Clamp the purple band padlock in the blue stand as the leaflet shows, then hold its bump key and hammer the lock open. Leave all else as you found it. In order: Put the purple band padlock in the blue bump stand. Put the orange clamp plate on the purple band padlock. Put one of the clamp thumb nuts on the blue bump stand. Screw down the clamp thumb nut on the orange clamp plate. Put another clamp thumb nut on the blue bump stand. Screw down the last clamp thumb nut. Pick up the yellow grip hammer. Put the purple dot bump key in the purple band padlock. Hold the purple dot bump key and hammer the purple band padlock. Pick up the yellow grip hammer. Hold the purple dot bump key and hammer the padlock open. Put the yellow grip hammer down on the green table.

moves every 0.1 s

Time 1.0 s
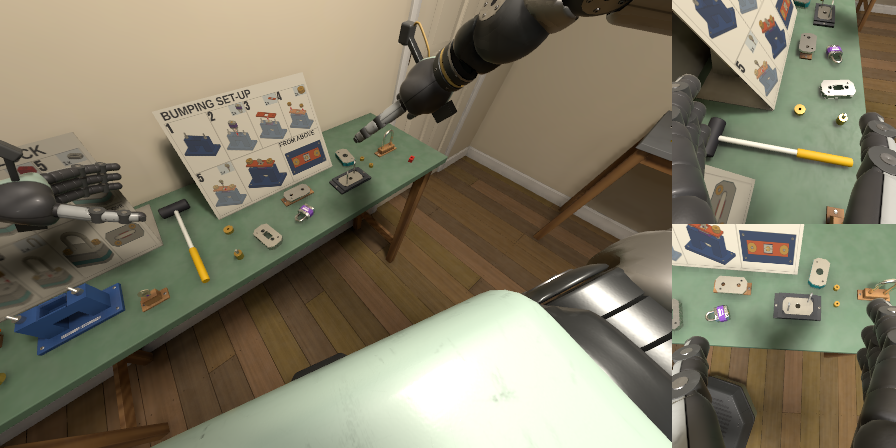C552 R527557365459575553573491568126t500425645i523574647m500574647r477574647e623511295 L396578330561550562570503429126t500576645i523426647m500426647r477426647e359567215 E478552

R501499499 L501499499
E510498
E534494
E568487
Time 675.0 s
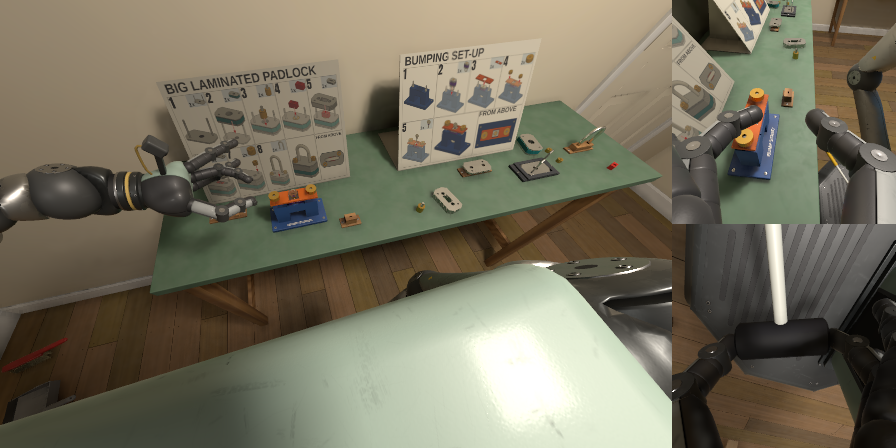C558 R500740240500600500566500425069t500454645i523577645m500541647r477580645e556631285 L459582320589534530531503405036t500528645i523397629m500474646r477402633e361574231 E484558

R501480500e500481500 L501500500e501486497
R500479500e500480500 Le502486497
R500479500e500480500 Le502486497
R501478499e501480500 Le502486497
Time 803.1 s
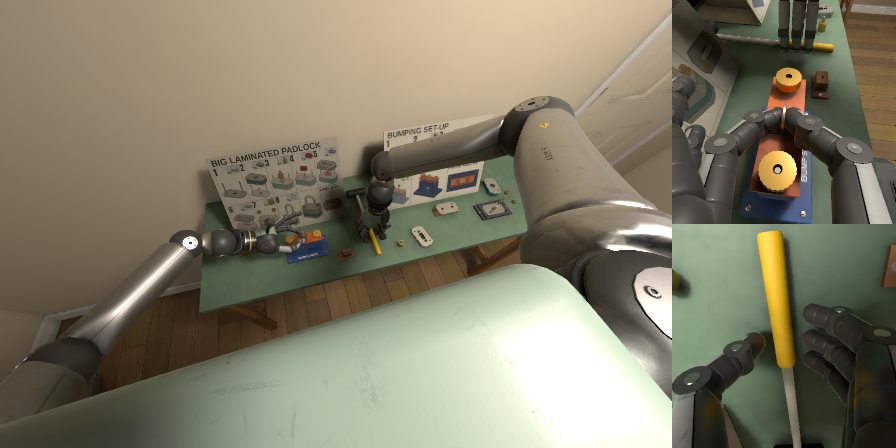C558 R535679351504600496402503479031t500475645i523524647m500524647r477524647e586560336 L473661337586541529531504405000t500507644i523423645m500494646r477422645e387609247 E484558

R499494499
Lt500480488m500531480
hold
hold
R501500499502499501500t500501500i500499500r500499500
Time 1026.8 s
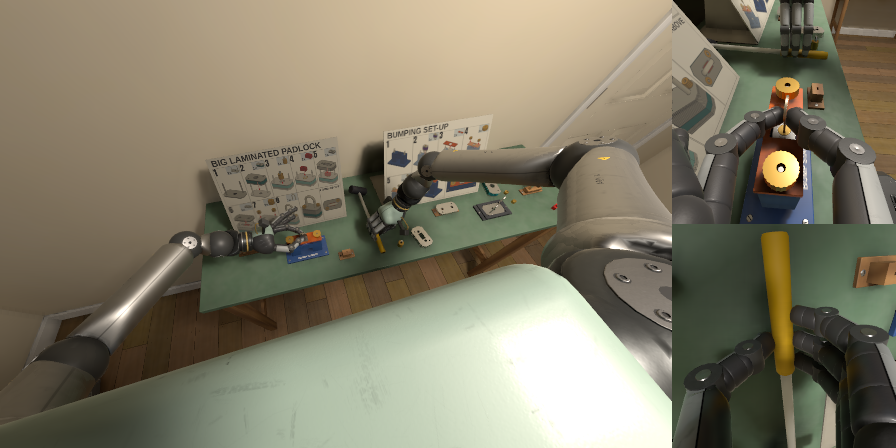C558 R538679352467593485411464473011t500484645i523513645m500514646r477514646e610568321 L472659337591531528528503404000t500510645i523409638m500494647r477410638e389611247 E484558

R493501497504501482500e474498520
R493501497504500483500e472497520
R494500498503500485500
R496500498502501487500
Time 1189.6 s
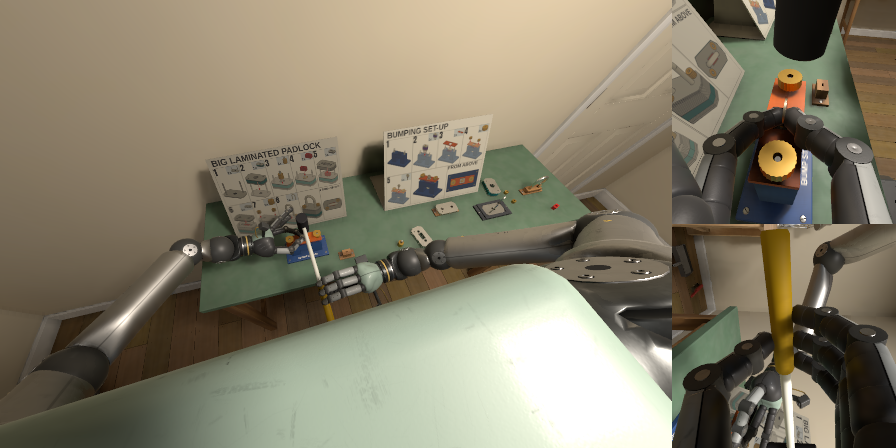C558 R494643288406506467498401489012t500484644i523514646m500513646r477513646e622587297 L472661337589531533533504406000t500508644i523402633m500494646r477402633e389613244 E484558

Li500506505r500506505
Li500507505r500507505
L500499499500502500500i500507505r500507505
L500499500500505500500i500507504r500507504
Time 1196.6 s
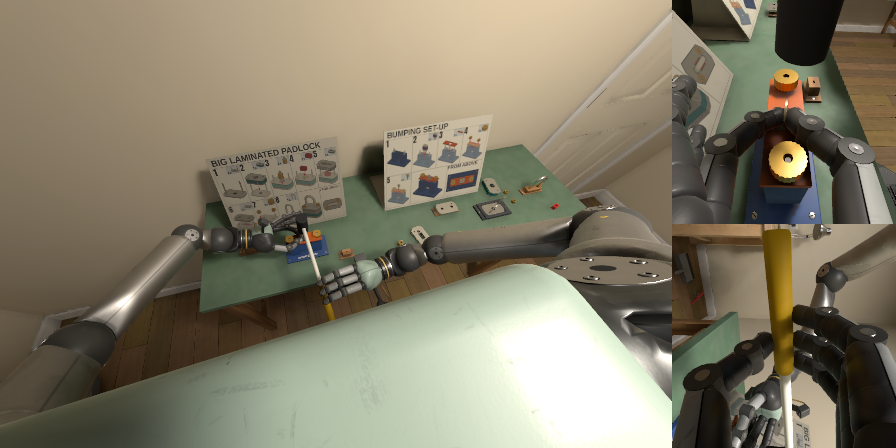C558 R495643289408506462498401489011t500484644i523514646m500513647r477513646e621586300 L471661338593531521521504402000t500509644i523423646m500495646r477422645e390609253 E484558

R500478498508499502500 Lt500487494m500515492r500501500
R500465497513498502500 Lt500485492i500499500m500519490
R500464498513499503500 Lt500483491m500522487
R499472498509500503500 Lt500481489m500525485r500499500
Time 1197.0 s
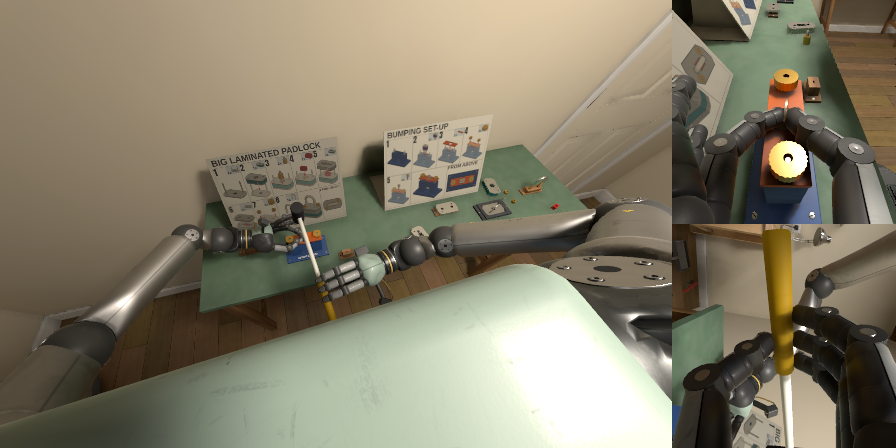C558 R495631288408508462502403475011t500484644i523514646m500513646r477513646e625579299 L471661338593531521521504402000t500509644i523423645m500495646r477424646e390609253 E484558

R499485498505500502500 Lt500479488m500528482
R499508501498500500500
R499549505484500495500e481526509
R498583508473500491500e467545511
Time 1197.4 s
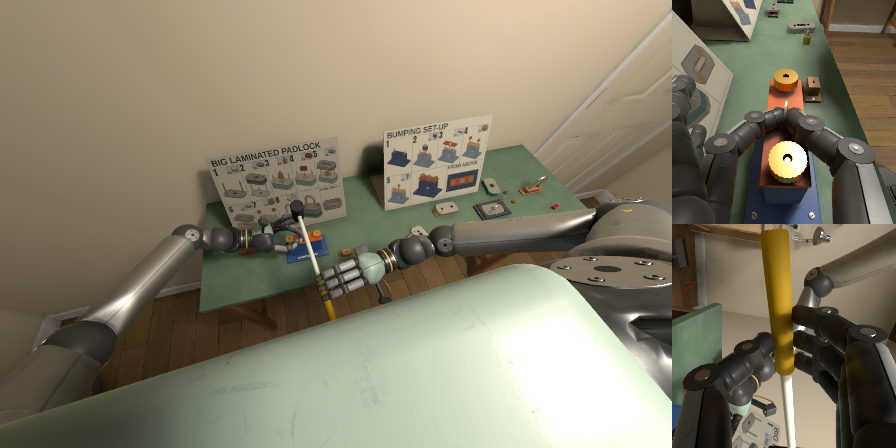C558 R495637289408508461500402482011t500484644i523514646m500513646r477513646e622583300 L471661338593531521521504402000t500508644i523423646m500495646r477423645e390609254 E484558

R500586508472500490500e463548507
R511523503493500497500
R525445498518500505500i500494498r500483494
R527417495527500508500
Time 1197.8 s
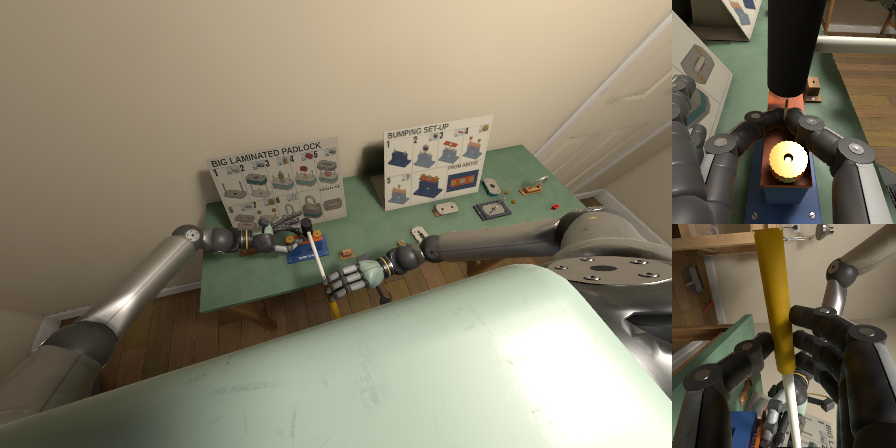C558 R500646291408507460496400492012t500484644i523514646m500514647r477513646e622585299 L472661337593530521521503402000t500508644i523423646m500495646r477423645e390609253 E484558

R500465491512500504500i500489496r500491497
R474517491494500499500
R474527496491500498500 Lt500484492i500501500m500521488r500501500
R488511498 Lt500490495m500512494r500502500
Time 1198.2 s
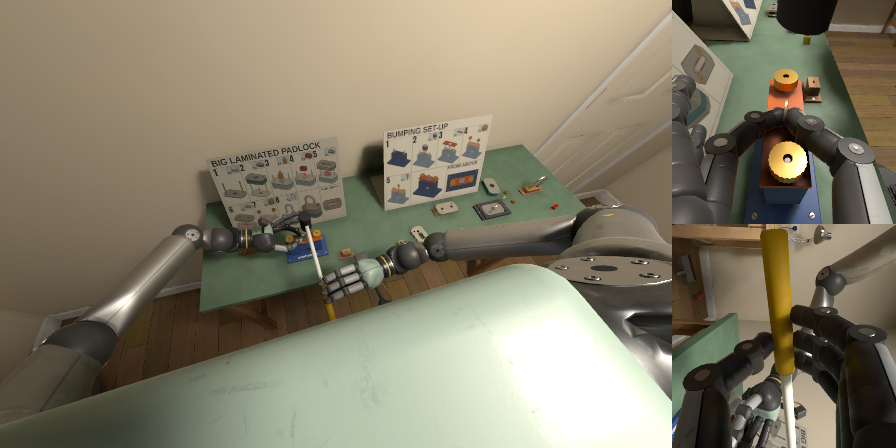C558 R495643288408506461498401488012t500484644i523514646m500514647r477513646e621586300 L472661338593531521521503402000t500508644i523423646m500495646r477423646e390609253 E484558

R499501498500500499500 Lt500488494m500514493r500501500
Lt500485493i500499500m500518491r500499500
L499499499500500500500t500483491m500521488
Lt500485492m500519489
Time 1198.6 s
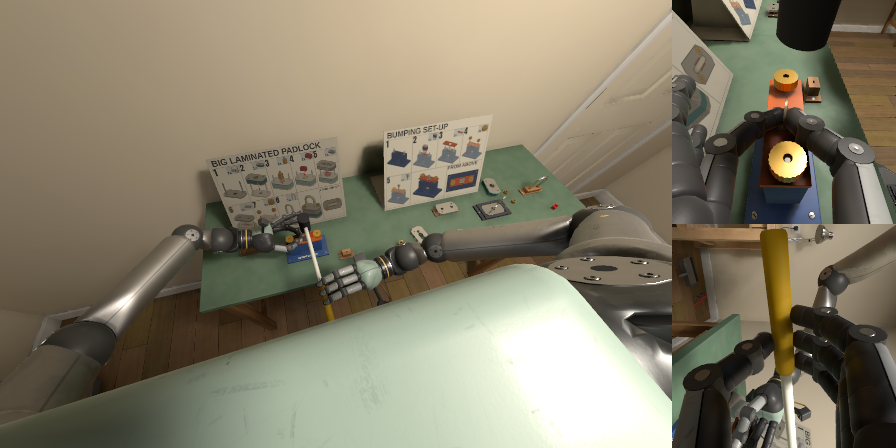C558 R495643288408507461497401489012t500484644i523513646m500514647r477513646e620586300 L471661338593531521521503402000t500508644i523423646m500495646r477423646e390609254 E484558

R499499500 L499499500t500484491m500521488
R499499500 Lt500482490m500524486
R499499500 Lt500480488m500527483
Lt500479488i500500499m500528482
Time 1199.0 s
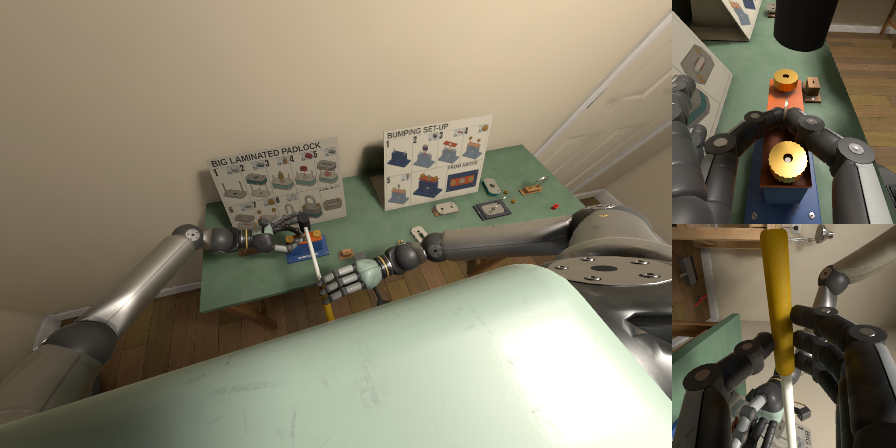C558 R495643289408507461497401489012t500484644i523513646m500514647r477513646e621586300 L471661338593531521521503402000t500508644i523423646m500495646r477423646e390609254 E484558

hold
hold
L499499501500502500500
L499499501500503500500
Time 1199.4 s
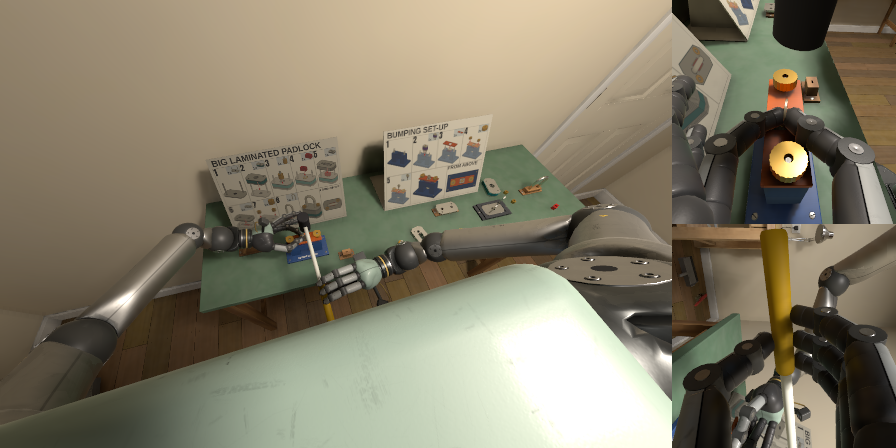C558 R495643289408507461497401489012t500484644i523513646m500514647r477513646e620586300 L471661338593531519519503402000t500508644i523423645m500495646r477423646e390609255 E484558

hold
L499499501500501500500
hold
hold
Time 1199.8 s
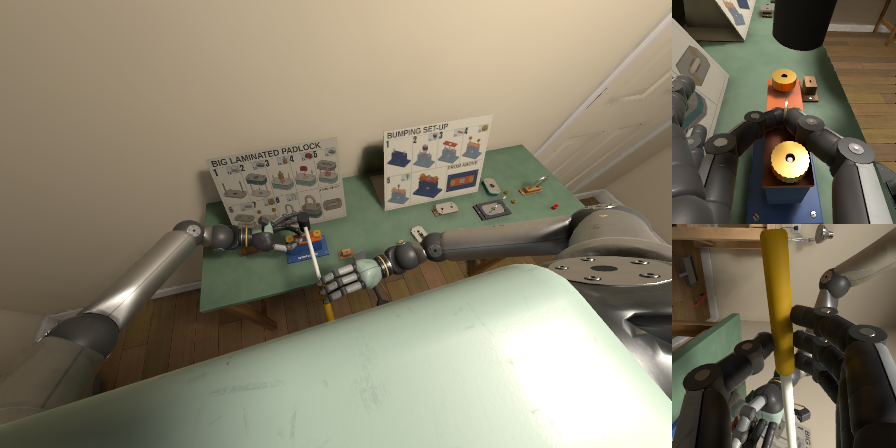C558 R495643289408507461497401489012t500484644i523513646m500514647r477513646e620586300 L471661338594530517517503402000t500508644i523423645m500495646r477423646e390608257 E484558

L500499498501494500500
L500499496501489500500
L499499496500491500500
Lt500484492i500501501m500521489
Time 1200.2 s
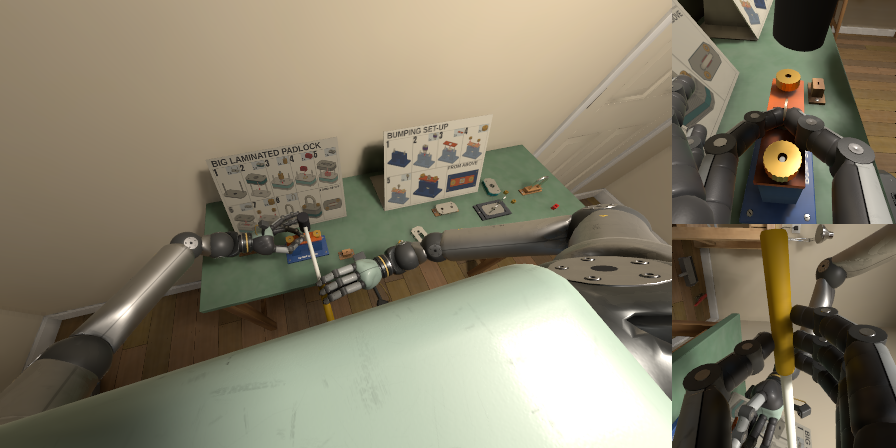C558 R495643289408507461497401489012t500484644i523513646m500514647r477513646e621586300 L472661337591531528528503404000t500508644i523423645m500495646r477423646e389611248 E484558

Lt500483491i500500501m500523487
Lt500485492i500501501m500521488
Lt500490495m500512494r500501500
Lt500491496
R505499500
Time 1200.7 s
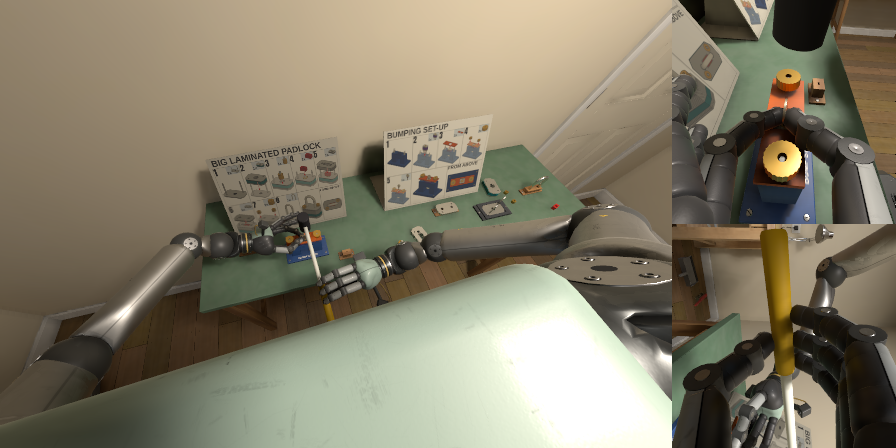C558 R495643289408507461497401489012t500484644i523513646m500514647r477513646e620586300 L471661337591531528528503404000t500508644i523423646m500494646r477424646e389612248 E484558

R514499502 Lr500499499
R524499505 L500499499
R531499507
R535500510
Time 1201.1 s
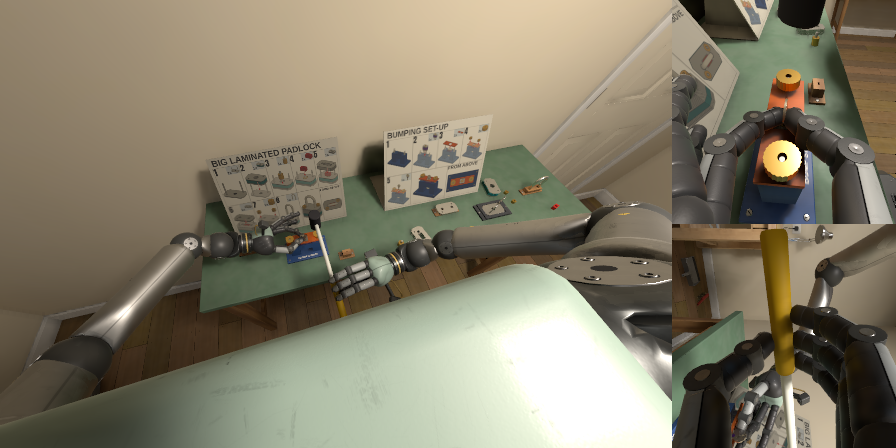C558 R504643291408507461497401489012t500484644i523513646m500514647r477513646e625581297 L471661337591531528528503404000t500508644i523423646m500494646r477423645e389612248 E484558

R539503514500499500500
R542506519499499500500 Li500499499
R541508523498499501500
R541510524497498501500m500486494
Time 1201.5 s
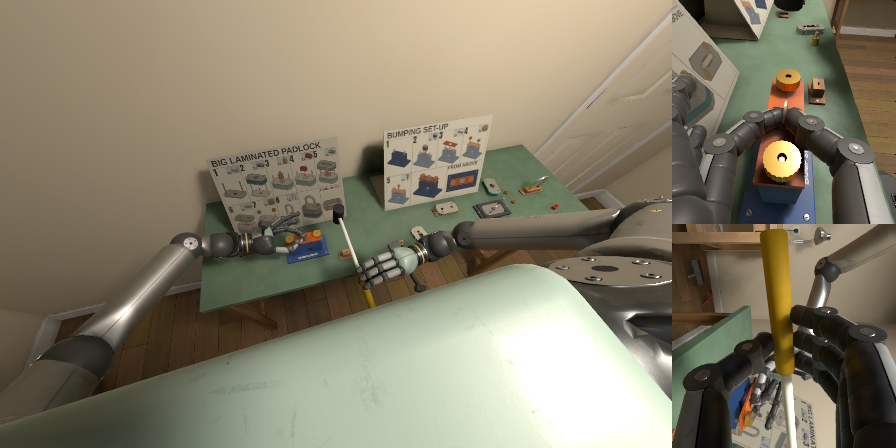C558 R522646300409506460497400491012t500484644i523513646m500514647r477513646e629575295 L471661337591531528528503404000t500508644i523423645m500494646r477423645e389612248 E484558

R541510525497498501500
R539510524497498500500
R539510524497498500500
R539511526497499500500
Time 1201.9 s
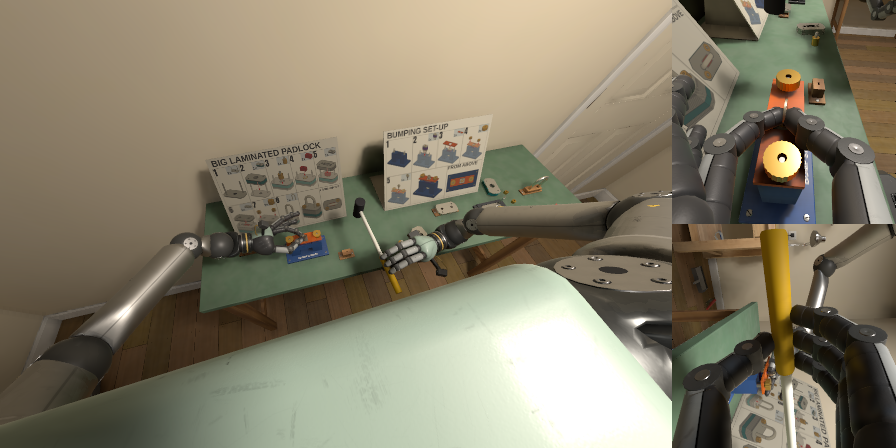C558 R541650311410504457498400496012t500484644i523513646m500513647r477513646e627574298 L471661337591531528528503404000t500508644i523422645m500494646r477423645e389612248 E484558

R536511529497499500500
R527511534496499500500
R511510541496501499500e475513525
R498510545495502499500e473518521 Le498498503
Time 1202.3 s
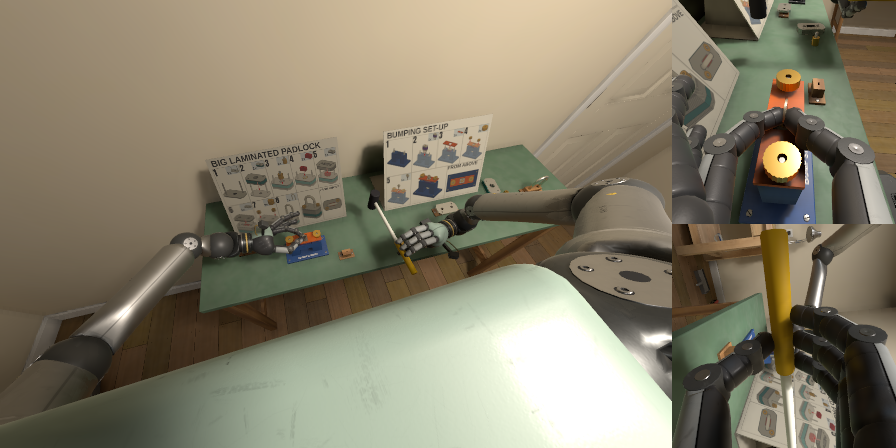C558 R552655326409502457497400503012t500484644i523513646m500513647r477513646e619578308 L471661337591531528528503404000t500508644i523422645m500494646r477423645e389611247 E484558

R492510546495503499500e468522521
R491510546495503498500
R490510546495503497500
R489513540497503494500
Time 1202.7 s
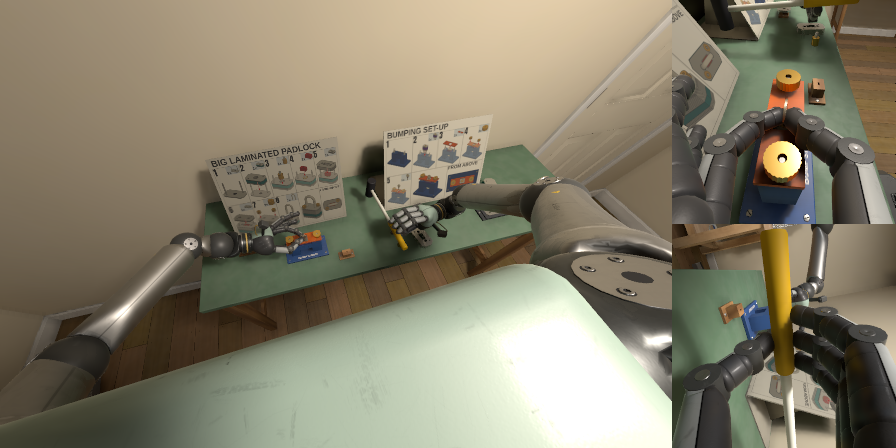C558 R550660347408501461494401511012t500484644i523513646m500513647r477513646e603588317 L471661337591531528528503404000t500508644i523422645m500494646r477423645e388611248 E484558

R489517527501501488500
R490518513506499484500
R491516502509499483500
R493513497511499483500
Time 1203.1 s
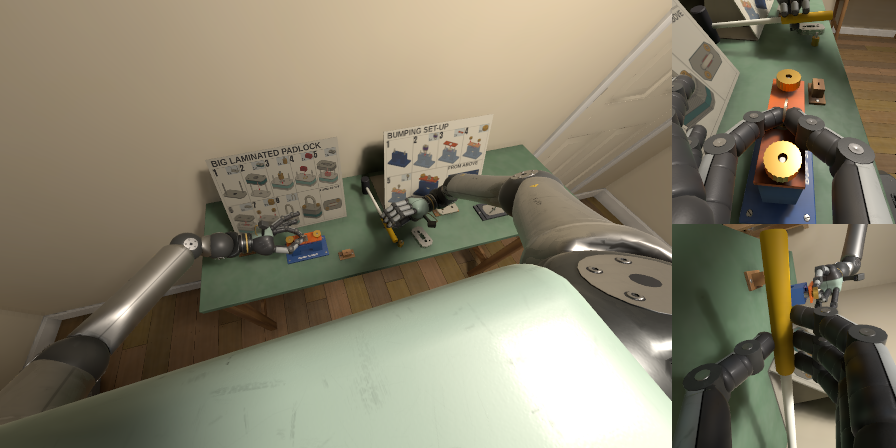C558 R546668355410522462474404506012t500484644i523513646m500513647r477513646e599586321 L472661337591531528528503404000t500508644i523422645m500494646r477423645e389611247 E484558

R493510496512499482500
R493508496512499482500
R493508496511499483500
R492507497510499483500
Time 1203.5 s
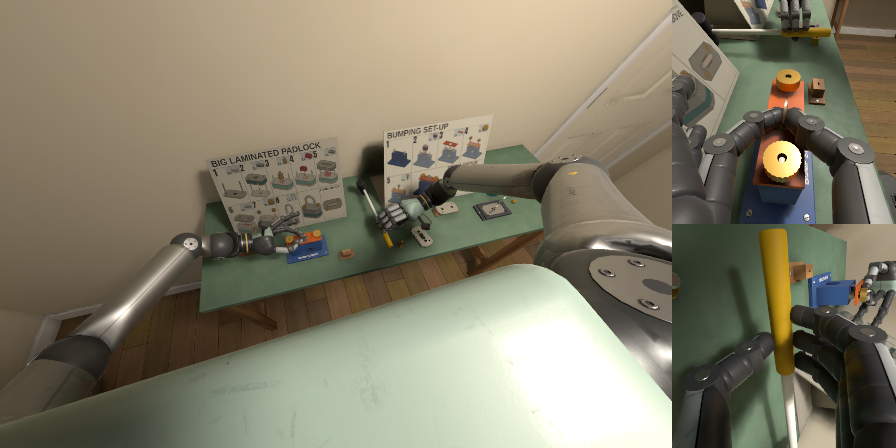C558 R543673354420550466450414490012t500484644i523513646m500513647r477514646e607576320 L471661337591531528528503404000t500508644i523422645m500494646r477423645e388611248 E484558

R492506497510500482500i500491497
R492505497510500481500
R492504497509500481500
R492504497508501481500
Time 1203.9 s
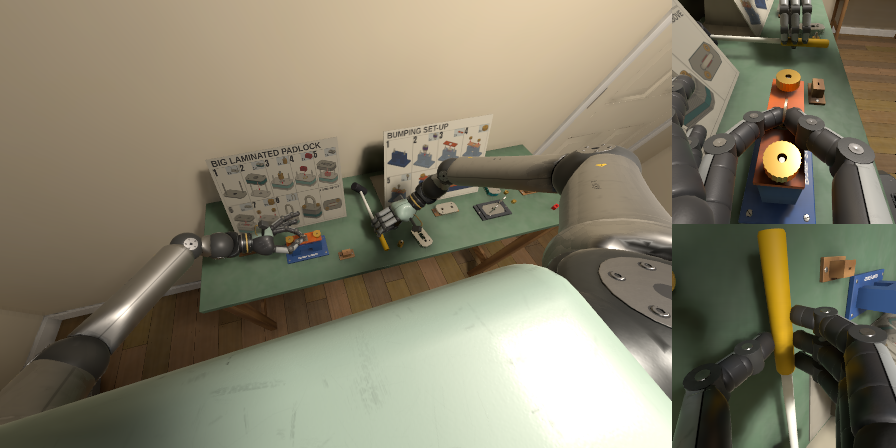C558 R541677353438574474429433479012t500484644i523513646m500514647r477514646e611570319 L471661337591531528528503404000t500508644i523422645m500494646r477423645e389611248 E484558

R492503497507501481500
R491502497506501481500
R491502497506501480500
R492502497505501481500
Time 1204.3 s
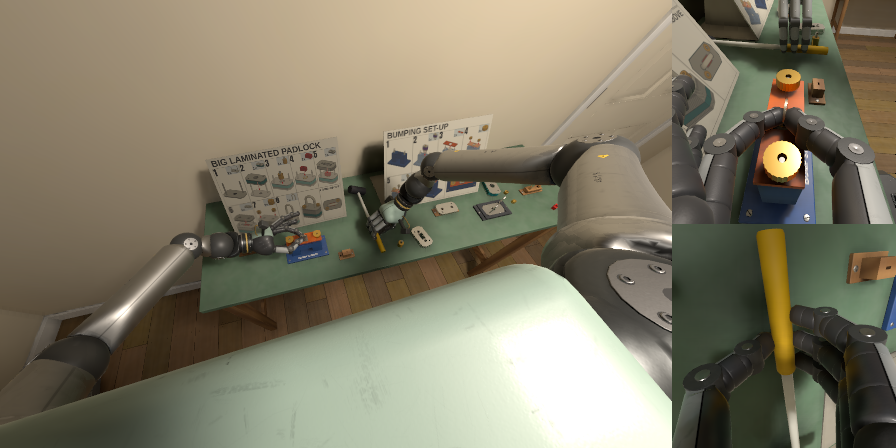C558 R538679352462591483412458476012t500484644i523513646m500514647r477514646e608567322 L471661337591531528528503404000t500508644i523422645m500494646r477423645e389611248 E484558

R493501497504501483500
R494501497503501484500
R495501498502501486500e474497517
R496500498502500488500
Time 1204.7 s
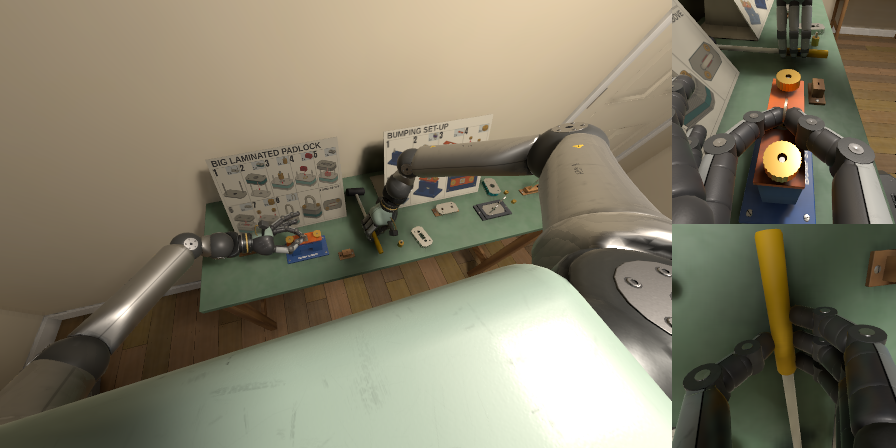C558 R536680352484598488405482475012t500484644i523513646m500514647r477514646e599566328 L472661337591531528528503404000t500508644i523422645m500494646r477423645e389611248 E484558

R496499498502500489500
R497500498501500491500
R498500499501500493500
R499499499501500495500
